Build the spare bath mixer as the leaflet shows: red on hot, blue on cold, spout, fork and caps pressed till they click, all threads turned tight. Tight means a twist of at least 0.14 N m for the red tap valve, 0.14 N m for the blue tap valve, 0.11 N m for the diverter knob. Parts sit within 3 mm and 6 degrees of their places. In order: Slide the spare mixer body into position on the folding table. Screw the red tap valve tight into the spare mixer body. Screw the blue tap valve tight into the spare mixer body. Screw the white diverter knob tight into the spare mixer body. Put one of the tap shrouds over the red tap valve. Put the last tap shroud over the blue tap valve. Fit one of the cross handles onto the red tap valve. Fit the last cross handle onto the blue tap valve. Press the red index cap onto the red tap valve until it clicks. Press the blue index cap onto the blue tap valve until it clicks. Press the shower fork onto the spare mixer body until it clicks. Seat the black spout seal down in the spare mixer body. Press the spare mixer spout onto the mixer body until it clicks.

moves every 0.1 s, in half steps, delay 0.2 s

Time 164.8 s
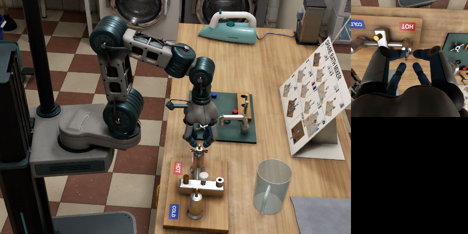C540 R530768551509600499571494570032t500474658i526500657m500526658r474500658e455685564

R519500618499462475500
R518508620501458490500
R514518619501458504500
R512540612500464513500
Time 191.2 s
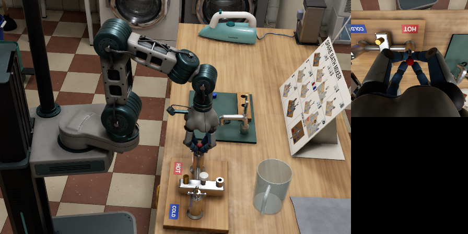C540 R528773545500600500576500565021t500481657i520500657m500522657r480500657e461684558

R507458546503492476500t500495500i504500501m500503500
R513472569505486464500
R514486584504482459500i501500501
R516496593504480459500
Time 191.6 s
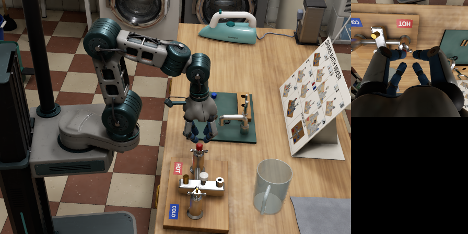C540 R530765554517599502571486569031t500475657i525500657m500525657r475500657e449686561

R521502604501474461500
R522502613498470466500
R524500620493466475500
R526500621488466484500
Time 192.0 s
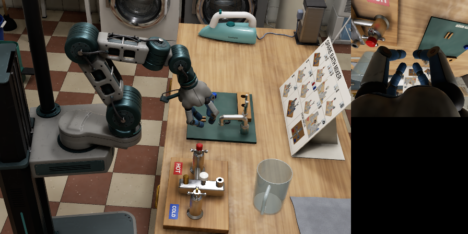C540 R534765573540591508554469578031t500475657i525500658m500525657r475500657e439690562

R528502621484466489500
R528500623483464493500
R526500623483464495500
R526500621482466497500
